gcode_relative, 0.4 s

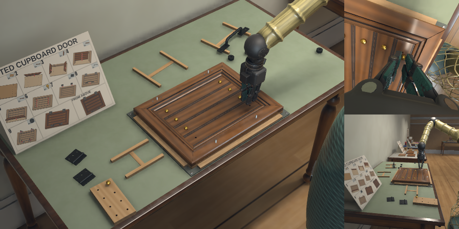R 500 -407 81, 0 0 -100, -89 46 1, 14. Base. Camera 201 982 1361, 29 -65 -70, -91 -41 1

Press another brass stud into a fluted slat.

G91 G1 X-0.3 Y0.0 Z-4.8 A0.0 B0.0 C0.0 S6.6
